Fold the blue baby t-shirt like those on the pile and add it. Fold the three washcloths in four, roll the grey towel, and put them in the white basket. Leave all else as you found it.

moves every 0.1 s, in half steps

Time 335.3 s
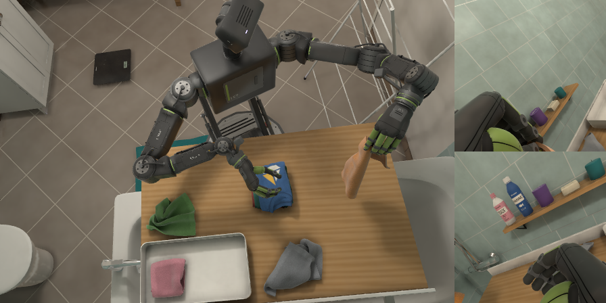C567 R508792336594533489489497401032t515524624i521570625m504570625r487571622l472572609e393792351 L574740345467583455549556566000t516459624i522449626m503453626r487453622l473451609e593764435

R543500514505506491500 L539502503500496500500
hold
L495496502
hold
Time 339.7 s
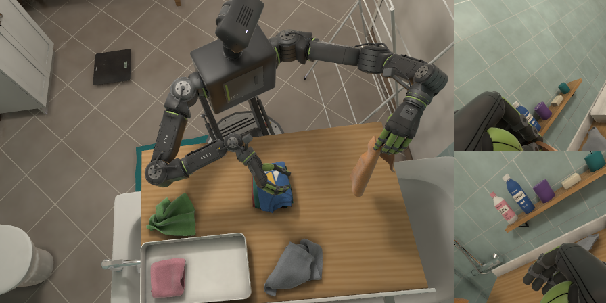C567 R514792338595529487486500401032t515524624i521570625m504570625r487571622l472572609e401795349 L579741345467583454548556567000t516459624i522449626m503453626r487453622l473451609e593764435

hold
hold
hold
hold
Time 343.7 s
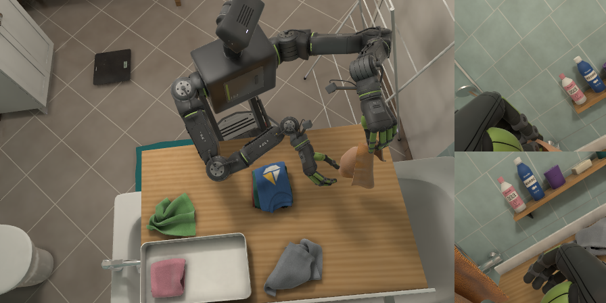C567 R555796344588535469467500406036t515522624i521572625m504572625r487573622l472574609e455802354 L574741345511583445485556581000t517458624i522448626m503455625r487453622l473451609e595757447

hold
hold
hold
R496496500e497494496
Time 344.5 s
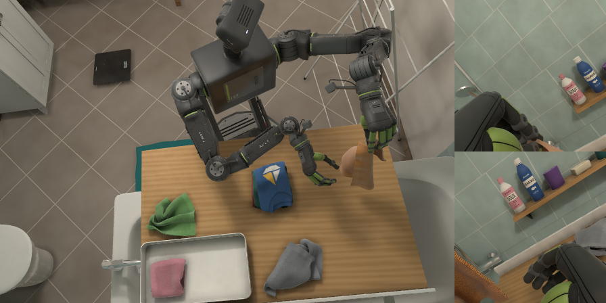C567 R555796344588534469466500406036t515522624i521572625m504572625r487573622l472574609e454801354 L574741345511583445485556581000t517458624i522448626m503455625r487453622l473451609e595757447

hold
hold
hold
hold
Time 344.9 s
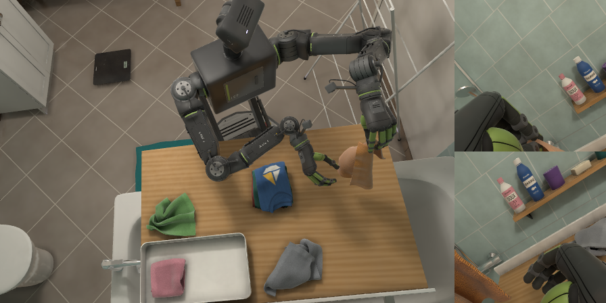C567 R555796343588535468466500406036t515522624i521572625m504572625r487573622l472574609e454801354 L574741345511583445485556581000t517458624i522448626m503455625r487453622l473451609e595757447

hold
hold
hold
hold
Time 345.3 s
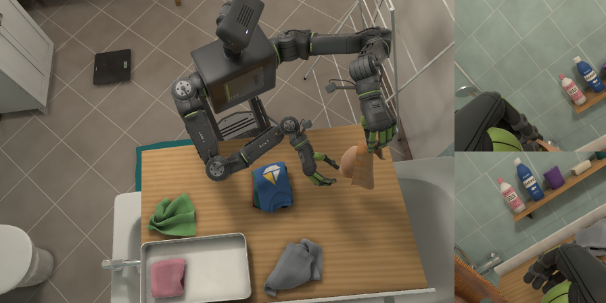C567 R555796344588535468466500406036t515522624i521572625m504572625r487573622l472574609e454801354 L574741345511583445485556581000t517458624i522448626m503455625r487453622l473451609e595757447

hold
hold
hold
hold
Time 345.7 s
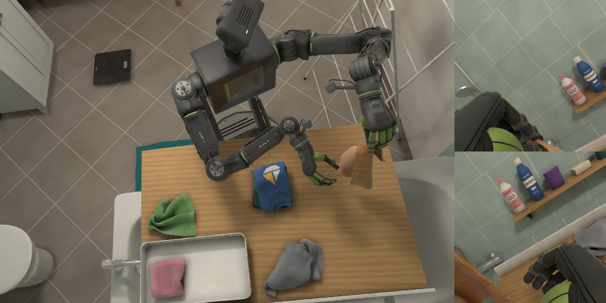C567 R555796344588535469466500406036t515522624i521572625m504572625r487573622l472574609e454801354 L574741345511583445485556581000t517458624i522448626m503455625r487453622l473451609e595757447

hold
hold
hold
hold
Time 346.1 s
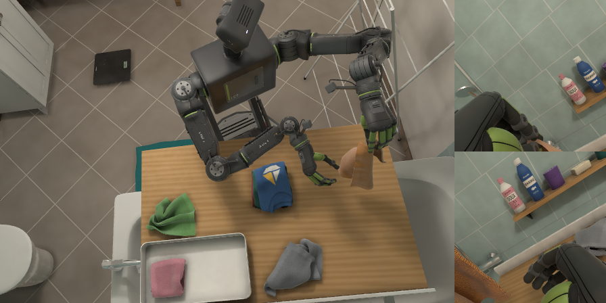C567 R555796344588535468466500406036t515522624i521572625m504572625r487573622l472574609e454801354 L574741345511583445485556581000t517458624i522448626m503455625r487453622l473451609e595757447

hold
hold
hold
hold
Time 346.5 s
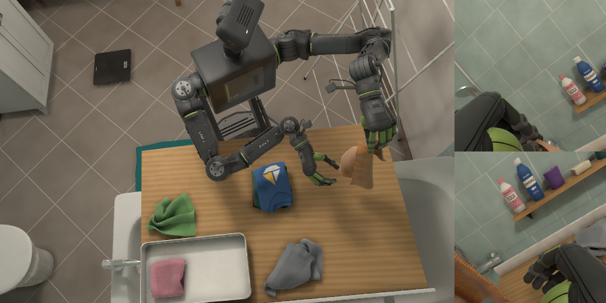C567 R555796344588535469466500406036t515522624i521572625m504572625r487573622l472574609e454801354 L574741345511583445485556581000t517458624i522448626m503455625r487453622l473451609e595757447

hold
hold
hold
hold
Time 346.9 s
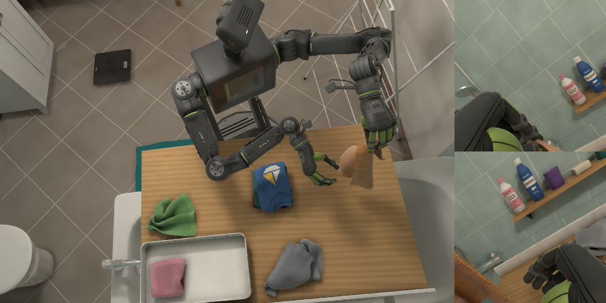C567 R555796344588535469466500406036t515522624i521572625m504572625r487573622l472574609e454801354 L574741345511583445485556581000t517458624i522448626m503455625r487453622l473451609e595757447

hold
hold
hold
R502500492500492500500t500502500r500498500l500498500
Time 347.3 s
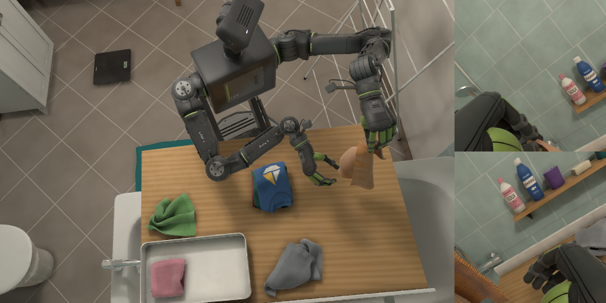C567 R555796344588535468466500406036t515522624i521572625m504572625r487573622l472574609e454801354 L574741345511583445485556581000t517458624i522448626m503455625r487453622l473451609e595757447

R509500482500482500500t501508499i500496500m500498500
R511502476500480500500t500502500i500499500m500499500
R512502477500480500500t501509498i500495499m500497499
R511502479501480498500t500497500i501500500m500499500e476492489
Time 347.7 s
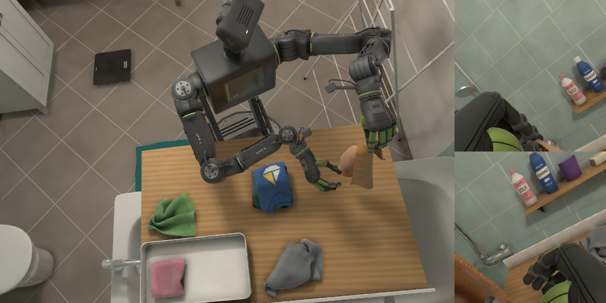C567 R558797339592535481480500402029t515527624i521570625m504571625r487571622l472572609e449802352 L573741345511583445485556581000t517458624i522448626m503455625r487453622l473451609e595757447

R511500479501480498500e478492490
R513500480498480499500e483496493
R517502482498482499500i500501500
R521502486500486500500
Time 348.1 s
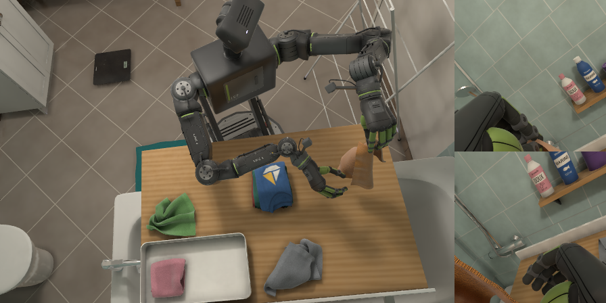C567 R562797335594534495495500400031t515524624i522570625m504570625r487571622l472572609e445800350 L574741345511583445485556581000t517458624i522448626m503455625r487453622l473451609e595757447

R524500490500492500500
R526500494500494500500
R530502496500494500500
R530502496500494500500
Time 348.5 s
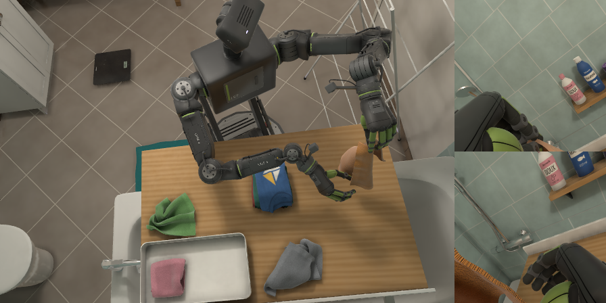C567 R568798333594534501501500400032t515524624i521570625m504570625r487571622l472572609e449800351 L574741345511583445485556581000t517458624i522448626m503455625r487453622l473451609e595757447

R527502496500496500500
R514500496500498500500
hold
hold
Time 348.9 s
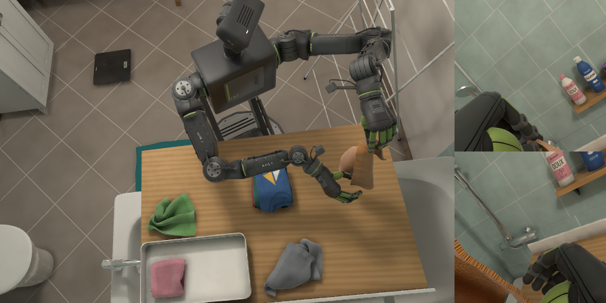C567 R572799333594535503503500400032t515524624i521570625m504570625r487571622l472572609e452799352 L574741345511583445485556581000t517458624i522448626m503455625r487453622l473451609e595757447

R496496503
hold
hold
R497498501
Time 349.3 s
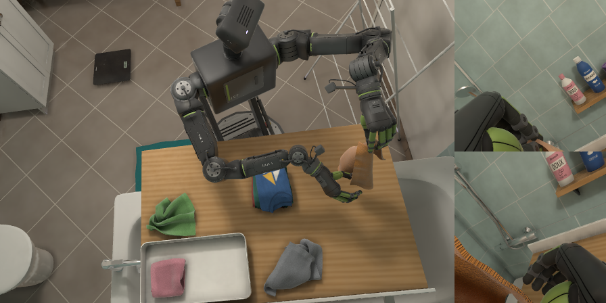C567 R572799333594534503503500400032t515524624i521570625m504570625r487571622l472572609e452799352 L574741345511583445485556581000t517458624i522448626m503455625r487453622l473451609e595757447

L497498501
hold
hold
hold
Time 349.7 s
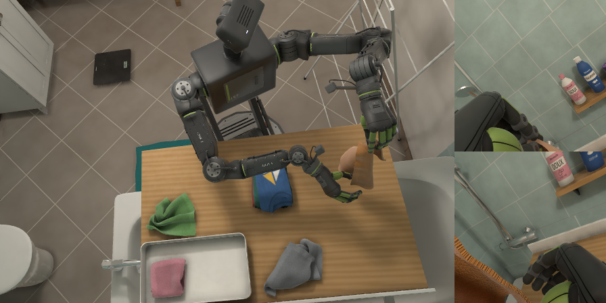C567 R572799333594534503503500400032t515524624i521570625m504570625r487571622l472572609e452799352 L574741345511583445485556581000t517458624i522448626m503455625r487453622l473451609e595757447

hold
hold
hold
hold
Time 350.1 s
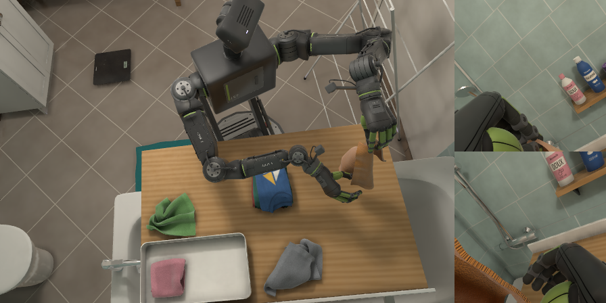C567 R572799333594534503503500400032t515524624i521570625m504570625r487571622l472572609e452799352 L574741345511583445485556581000t517458624i522448626m503455625r487453622l473451609e595757447

hold
hold
hold
hold
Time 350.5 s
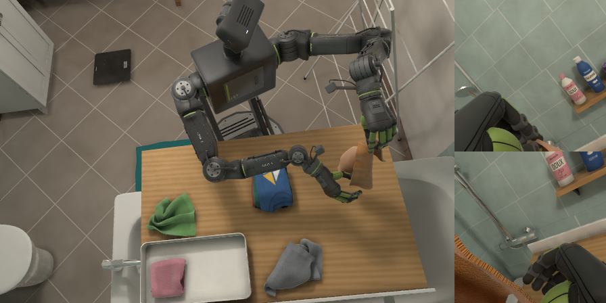C567 R572799333594534503503500400032t515524624i521570625m504570625r487571622l472572609e452799352 L574741345511583445485556581000t517458624i522448626m503455625r487453622l473451609e595757447

Rt500503500i500497500m500496500r500496500l500496500
Rt500504500i500496500m500495500r500494500l500495500
Ri500496500m500495500r500494500l500495500
Rt500503500i500495500m500495500r500494500l500495500
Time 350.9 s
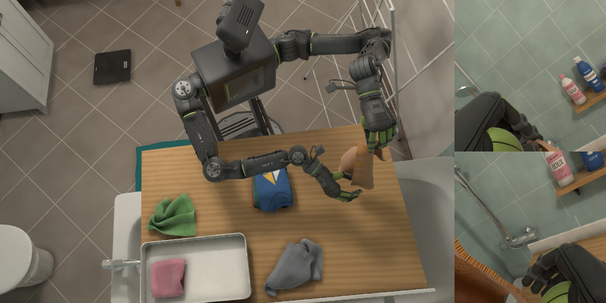C567 R572799333594534503503500400023t515527624i521566625m504565625r487565622l472567609e452799352 L574741345511583445485556581000t517458624i522448626m503455625r487453622l473451609e595757447

Rt500503500i500495500m500495500r500494500l500495500
Rt500503500i500495500m500495500r500494500l500495500
Rt500503500i500495500m500495500r500494500l501495500
Rt500503500i500495500m500495500r500494500l501495500
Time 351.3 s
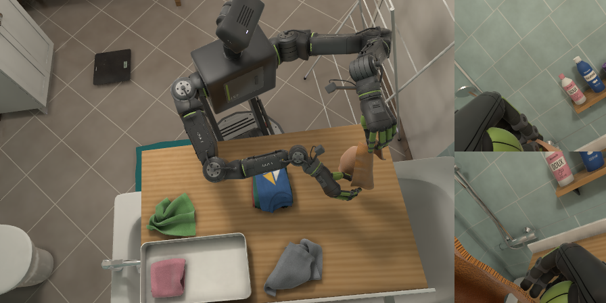C567 R572799333594534503503500400014t515531624i521560625m504559625r487557622l472561609e452799352 L574741345511583445485556581000t517458624i522448626m503455625r487453622l473451609e595757447

Rt500504500i500495500m500495500r500494500l500495500
Rt500504500i500495500m500495500r500495499l500495500
Rt500504500i500495500m500495500l500495500
Rt499504500i500495500m500494500r500494500l500495500
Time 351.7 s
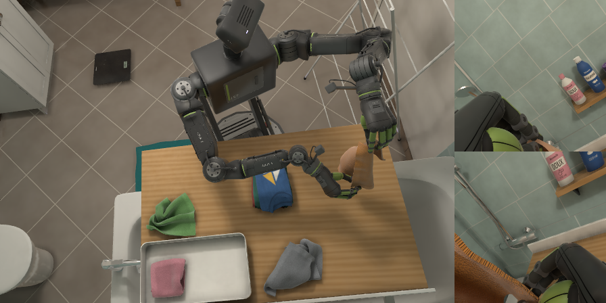C567 R572799333594534503503500400003t516535624i521554626m504552626r487551621l472554609e452799352 L574741345511583445485556581000t517458624i522448626m503455625r487453622l473451609e595757447

Rt499504500i500494499m500494499l500495500
Rt500505500i500494499m500495499l500495500
Rt500507499i499494498
Rt501513496i499493497m501495498
